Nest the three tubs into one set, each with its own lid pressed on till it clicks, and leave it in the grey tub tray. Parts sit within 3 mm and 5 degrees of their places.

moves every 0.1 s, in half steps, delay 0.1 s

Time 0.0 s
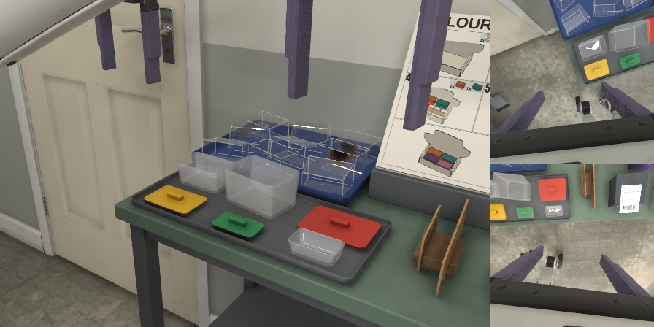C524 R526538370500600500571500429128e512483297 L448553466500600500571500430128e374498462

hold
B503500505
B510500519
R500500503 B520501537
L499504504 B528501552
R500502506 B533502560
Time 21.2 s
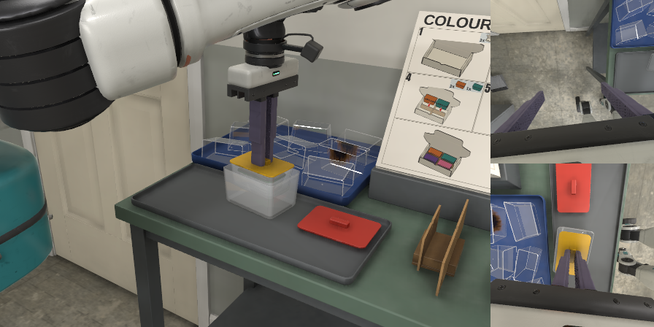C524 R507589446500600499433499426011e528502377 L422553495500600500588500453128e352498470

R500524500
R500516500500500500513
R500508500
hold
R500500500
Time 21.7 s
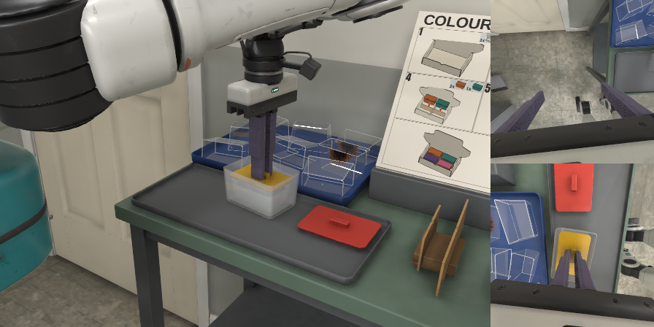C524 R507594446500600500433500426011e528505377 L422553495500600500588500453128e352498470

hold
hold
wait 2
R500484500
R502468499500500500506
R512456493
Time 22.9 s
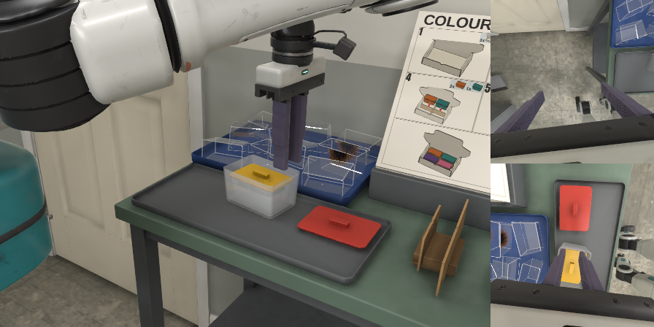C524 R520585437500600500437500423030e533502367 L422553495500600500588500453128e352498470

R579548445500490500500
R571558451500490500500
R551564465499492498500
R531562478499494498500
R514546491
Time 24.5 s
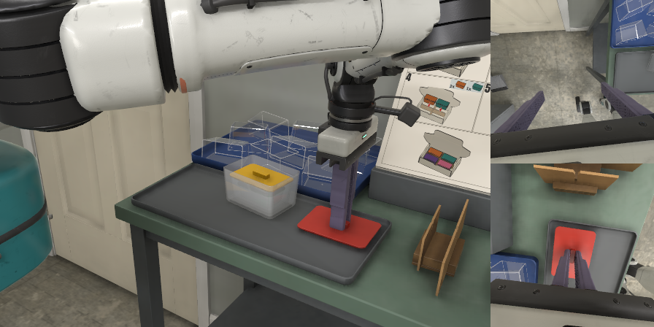C524 R539605424500600500445500417011e539511353 L422553495500600500588500453128e352498470

R500498500
R500486500
R500468500
R498440501500502500500e499474491
R493420504e497464495
R473420517498506501500
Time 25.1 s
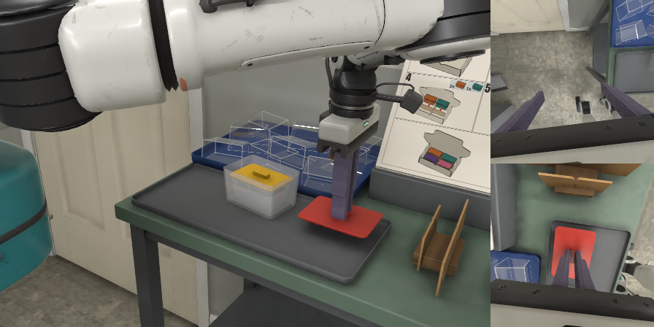C524 R539598424500600501444501417011e539508352 L422553495500600500588500453128e352498470

R451432531498510501500
R432452546498510501500
R420470553500510500500
R417484555500512500500
R422492552500510500500e473484562
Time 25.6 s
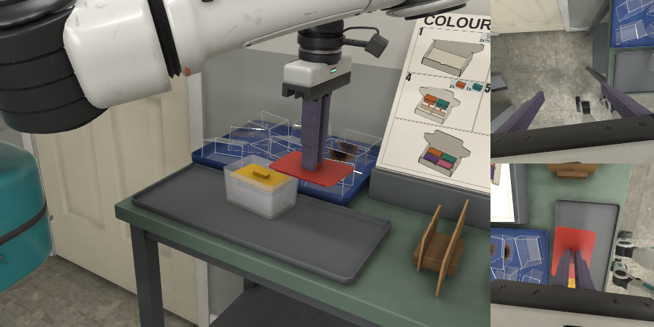C524 R525582433500600500438500422011e535501360 L422553495500600500588500453128e352498470

R442498539500506500500
R465500522501504502500
R483500511
hold
hold
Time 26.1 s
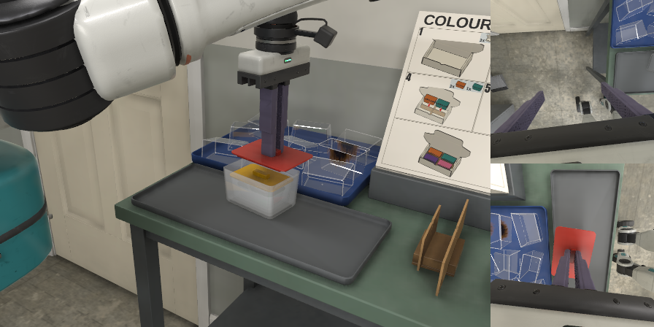C524 R511581442500600500433500426011e531499371 L422553495500600500588500453128e352498470

hold
hold
R494504506
R486508511
R482516516
R482524516
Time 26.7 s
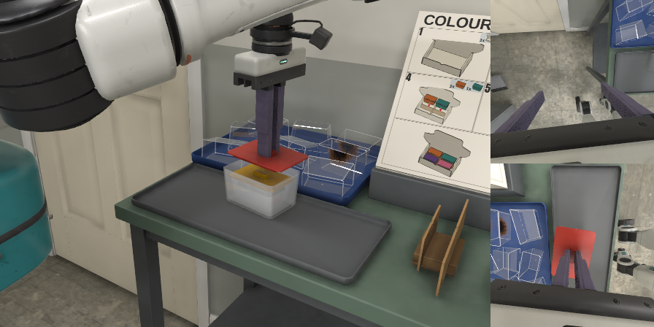C524 R509582444499600500433500426011e530499373 L422553495500600500588500453128e352498470

R488526510
R496524505502500499500
R500522500
R502520499
R500518500
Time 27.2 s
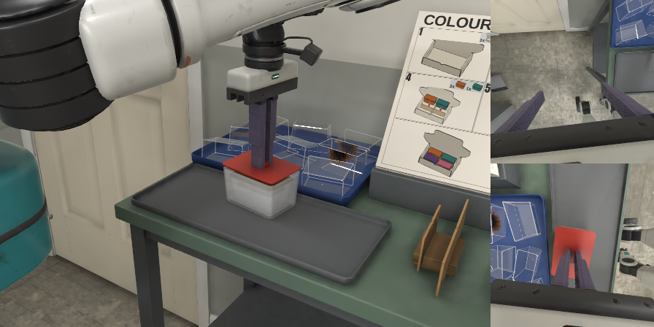C524 R507589446500600500433500426011e529502376 L422553495500600500588500453128e352498470

R500518500
R500524500
R500528500
R500528500
hold
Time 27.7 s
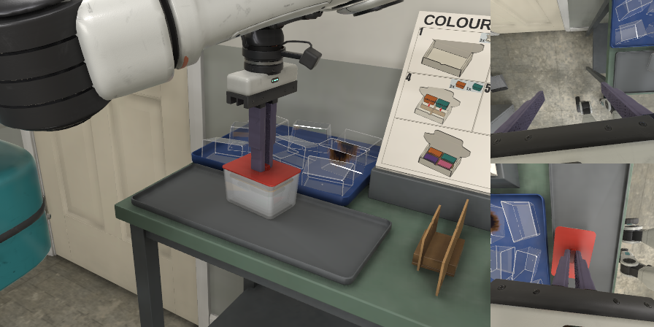C524 R507590446500600501433501426011e529503377 L422553494500600500588500453128e352497470

hold
R500522500
R500516500
R500502500
R500490500
R500482500
R500480500
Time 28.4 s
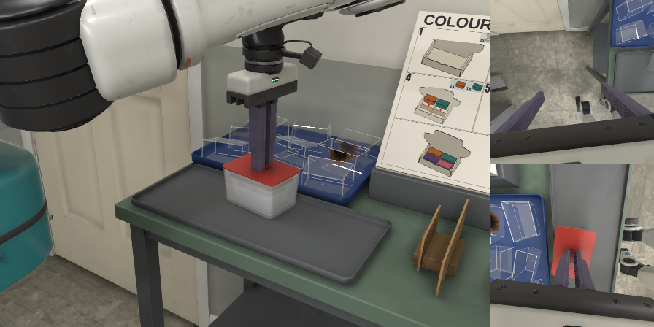C524 R507589446500600500433500426011e529503376 L422553495500600500588500453128e352498470

R500488500
hold
hold
hold
R500504500
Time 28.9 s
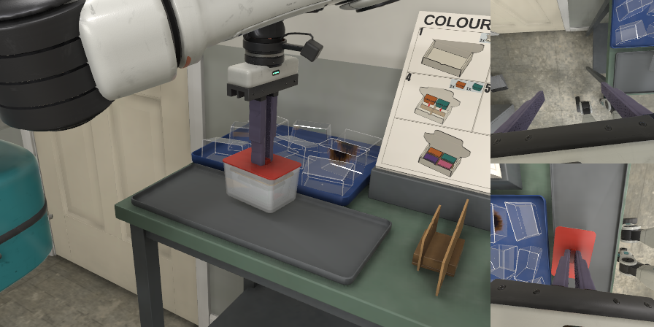C524 R507587446500600500433500426011e529502376 L422553495500600500588500453128e352498470

R500510500
R500514500
R500512500500500500519
R500506500
hold
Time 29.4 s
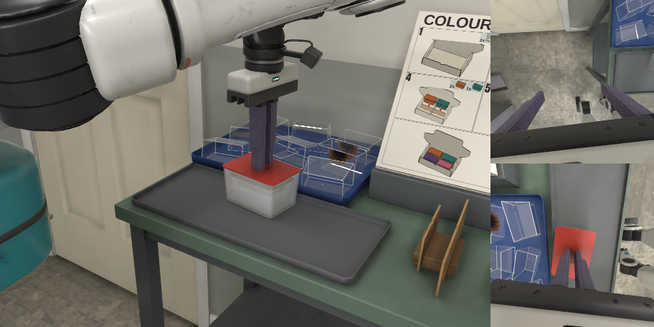C524 R507589446500600500433500426011e529503376 L422553495500600500588500453128e352498470

hold
hold
hold
R500498500500500500540
R500486500500500500540e497486499
R498468497500500500540
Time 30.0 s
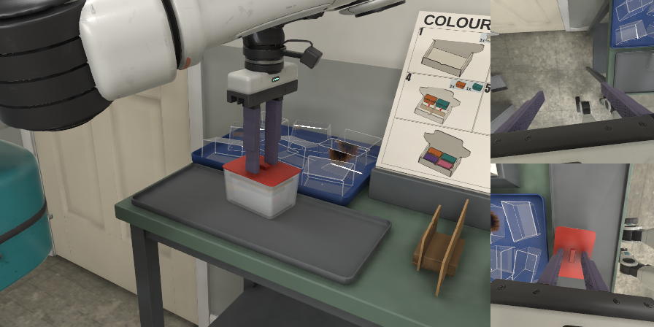C524 R507589446500600500433500426051e529503376 L422553495500600500588500453128e352498470

R488440489500500500540
R476418477500502500540
R461416465500500500540
R454426461498500501540
R461448465497500499531
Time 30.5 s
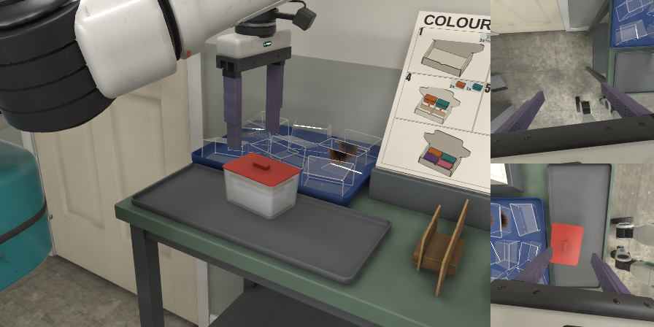C524 R502572442500600501433501426098e529494371 L422553495500600500588500453128e352498470

R475470476
R488488489498500501500
hold
hold
hold
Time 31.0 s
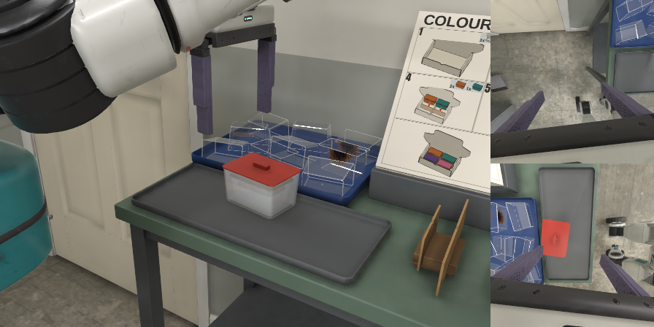C524 R496564436500600500433500426128e529490369 L422553495500600500588500453128e352498470

hold
hold
hold
hold
hold
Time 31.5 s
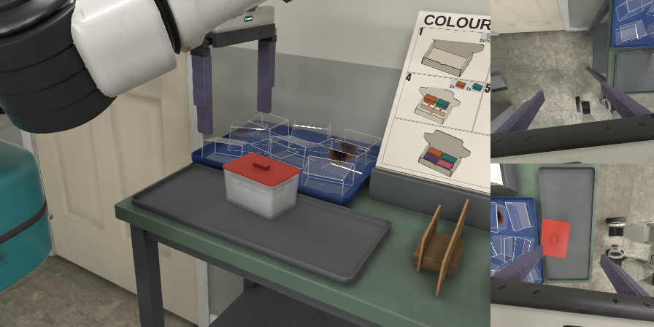C524 R496565436500600500433500426128e529490369 L422553495500600500588500453128e352498470

hold
hold
hold
hold
hold
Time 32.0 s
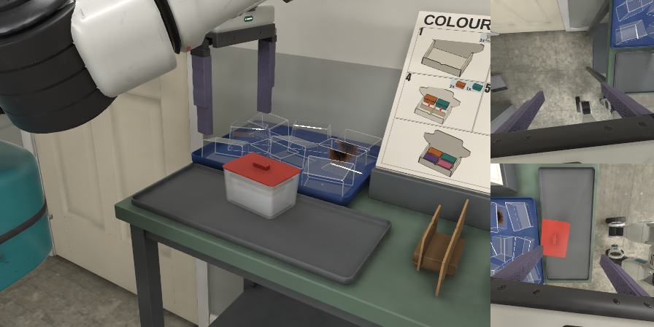C524 R496565436500600500433500426128e529490369 L422553495500600500588500453128e352498470

done
